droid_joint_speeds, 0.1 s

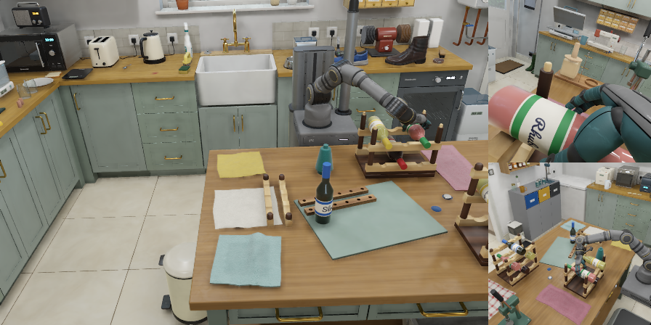R joints -11 44 21 66 40 78 -63, 418 336 171, -51 13 -85, 2 99 14, 67, tips 13 -1 104, 20 79 106, 6 80 105. Torso joints 579. Base. Camera 1898 -340 908, -86 -2 -51, 0 100 -4

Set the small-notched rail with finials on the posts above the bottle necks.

[-0.01, 0.24, -0.03, -0.93, 0.00, 0.46, 0.49, 0.21, -0.002, 0.031, 0.000, -0.001, -0.021, 0.000, 0.000, -0.028, 0.000, 0.000, 0.000, 0.000, 0.00]
